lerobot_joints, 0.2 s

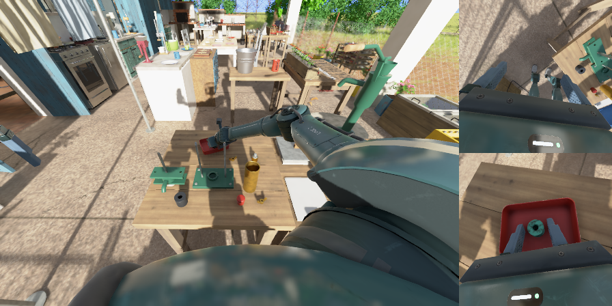R joints 74 39 -111 58 -136 23 69, 683 -357 33, 71 -7 -70, -11 -99 -1, 46. L joints 109 37 -98 76 104 -97 38, 541 232 329, 0 0 -100, 0 -100 0, 110. Torso joints 421. Base. Head -35 43. Camera 97 -48 574, 59 -42 -69, -58 -82 0
{"right_j1.pos": 74.0, "right_j2.pos": 39.0, "right_j3.pos": -111.1, "right_j4.pos": 58.2, "right_j5.pos": -136.3, "right_j6.pos": 22.9, "right_j7.pos": 69.0, "right_grip.pos": 42, "left_j1.pos": 108.9, "left_j2.pos": 37.3, "left_j3.pos": -98.4, "left_j4.pos": 75.9, "left_j5.pos": 103.8, "left_j6.pos": -96.7, "left_j7.pos": 38.3, "left_grip.pos": 100, "t1.pos": 421.5, "forward.pos": 0.0, "left.pos": 0.0, "turn_left.pos": 0.0, "pan.pos": -35.2, "tilt.pos": 43.4}

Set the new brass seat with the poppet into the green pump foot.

{"right_j1.pos": 74.0, "right_j2.pos": 39.3, "right_j3.pos": -110.9, "right_j4.pos": 58.8, "right_j5.pos": -136.7, "right_j6.pos": 23.1, "right_j7.pos": 69.3, "right_grip.pos": 43, "left_j1.pos": 108.9, "left_j2.pos": 37.3, "left_j3.pos": -98.4, "left_j4.pos": 75.9, "left_j5.pos": 103.8, "left_j6.pos": -96.7, "left_j7.pos": 38.3, "left_grip.pos": 100, "t1.pos": 421.5, "forward.pos": -0.1, "left.pos": 0.0, "turn_left.pos": 0.0, "pan.pos": -35.2, "tilt.pos": 43.4}
